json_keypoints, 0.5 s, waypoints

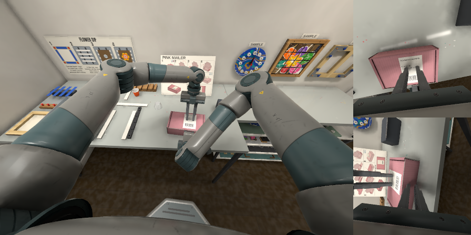R 514 -16 839, 78 -3 -62, -62 3 -78, 14. L 616 -22 880, -22 1 -98, -3 -100 0, 26. Base. Camera 133 9 1420, 66 7 -75, 11 -99 0
{"right": {"points": [419.6, -12.7, 913.2, 524.3, -16.4, 852.2, 503.0, -15.4, 825.3]}, "left": {"points": [642.0, -22.5, 996.8, 615.4, -44.8, 879.6, 616.8, 1.3, 879.6]}, "base": [0.0, 0.0, 0.000]}

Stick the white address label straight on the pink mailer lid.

{"right": {"points": [424.5, -13.4, 911.1, 528.7, -17.1, 849.3, 507.3, -16.1, 822.6]}, "left": {"points": [577.5, -19.4, 988.3, 547.8, -41.8, 871.9, 549.5, 4.3, 871.7]}, "base": [0.1, 0.2, 0.000]}
